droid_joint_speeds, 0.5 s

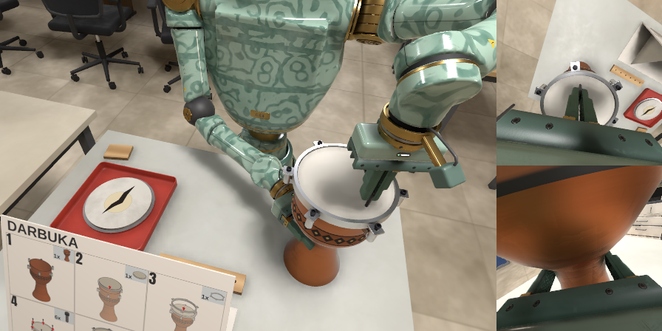R joints 28 -7 -57 75 -24 -12 -138, 486 222 129, 63 77 -10, 77 -63 0, 82. L joints 129 39 -115 85 146 -105 87, 543 248 357, -1 0 -100, 22 -97 0, 4. Torso joints 295. Base. Camera 895 110 732, -68 -12 -72, -23 97 5

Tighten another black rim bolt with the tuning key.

[0.00, 0.00, 0.01, -0.01, -0.01, 0.01, 0.00, 0.35, -0.06, -0.09, -0.09, -0.27, 0.01, 0.06, 0.96, 1.00, 0.002, 0.000, 0.000, 0.000]
